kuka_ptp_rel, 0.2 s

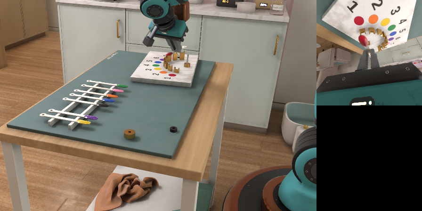R joints 7 -3 123 -44 72 114, 537 -203 835, -14 -64 -75, 98 -21 0, 9. Camera 254 881 1138, 27 -87 -42, -95 -31 4

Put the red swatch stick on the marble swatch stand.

PTP_REL {A1 1.46, A2 0.03, A3 2.19, A4 -0.96, A5 -2.47, A6 0.67}
GRIP(6.1)
